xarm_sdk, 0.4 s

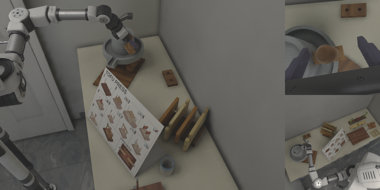R 868 17 274, 55 -17 -82, -31 -95 0, 90. Base. Camera 206 -776 1020, 45 48 -75, 73 -68 0
arm.set_servo_cartesian([867.6, 17.1, 273.6, -179.7, -35.2, -18.0])
arm.set_gripper_position(696)
base.move(0.0, 0.0, 0.0)

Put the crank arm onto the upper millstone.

arm.set_servo_cartesian([867.6, 17.2, 273.7, -179.8, -35.2, -18.0])
arm.set_gripper_position(387)
